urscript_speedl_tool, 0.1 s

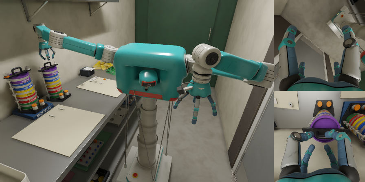R -688 355 1206, -1 100 6, -91 2 -42, 40, tips 0 -27 123, 27 0 123, 0 27 123, -27 0 123. L 224 356 506, 0 100 0, -95 0 32, 126, tips 0 73 123, 73 0 123, 0 -73 123, -73 0 123. Base. Camera 696, 0 47 88, 100 0 0

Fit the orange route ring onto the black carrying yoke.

speedl(in_tool([-0.065, -0.202, 0.005, 0.00, 0.00, 0.00]), a=5) # right
rq_move(174) # right
set_thumb([0.000, 0.000, 0.000]) # right
set_index([0.000, 0.000, 0.000]) # right
set_middle([0.000, 0.000, 0.000]) # right
set_ring([0.000, 0.000, 0.000]) # right
speedl(in_tool([0.000, 0.000, 0.000, 0.00, 0.00, 0.00]), a=5) # left
rq_move(0) # left
set_thumb([0.000, 0.000, 0.000]) # left
set_index([0.000, 0.000, 0.000]) # left
set_middle([0.000, 0.000, 0.000]) # left
set_ring([0.000, 0.000, 0.000]) # left
set_base([0.000, 0.000, 0.00])
